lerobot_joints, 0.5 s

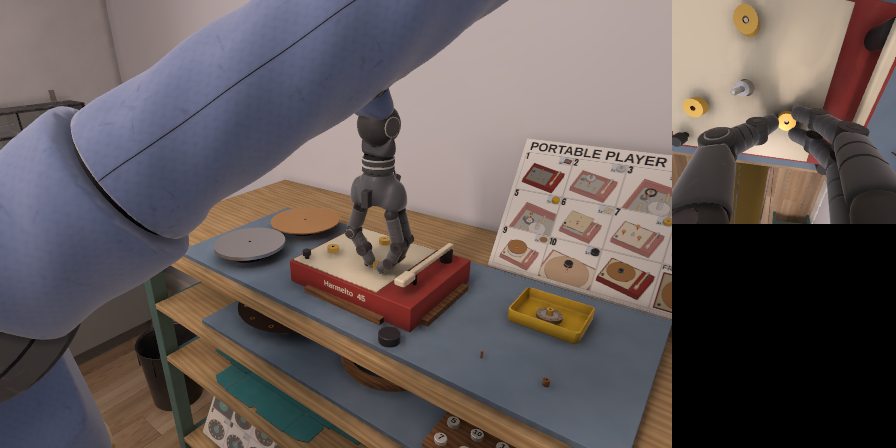R joints 129 32 -130 115 -61 23 -108, 697 -180 88, -1 0 -100, 10 -100 0, 14, tips 0 -18 176, 15 19 178, -15 17 177. Torso joints 570. Base. Camera 29 -657 506, 69 61 -39, 65 -76 -3
{"j1.pos": 129.2, "j2.pos": 32.2, "j3.pos": -129.8, "j4.pos": 115.3, "j5.pos": -61.3, "j6.pos": 22.6, "j7.pos": -108.3, "grip.pos": 9, "thumb_x.pos": 0.0, "thumb_y.pos": -18.3, "thumb_z.pos": 175.8, "index_x.pos": 15.2, "index_y.pos": 18.6, "index_z.pos": 177.7, "middle_x.pos": -15.2, "middle_y.pos": 17.0, "middle_z.pos": 176.8, "t1.pos": 569.7, "forward.pos": 0.0, "left.pos": 0.0, "turn_left.pos": 0.0}

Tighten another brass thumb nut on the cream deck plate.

{"j1.pos": 126.1, "j2.pos": 34.1, "j3.pos": -125.1, "j4.pos": 114.8, "j5.pos": -65.9, "j6.pos": 21.3, "j7.pos": -53.2, "grip.pos": 0, "thumb_x.pos": 0.0, "thumb_y.pos": -12.1, "thumb_z.pos": 173.4, "index_x.pos": 15.2, "index_y.pos": 11.7, "index_z.pos": 175.7, "middle_x.pos": -15.2, "middle_y.pos": 14.0, "middle_z.pos": 175.8, "t1.pos": 568.8, "forward.pos": 0.0, "left.pos": 0.0, "turn_left.pos": 0.0}
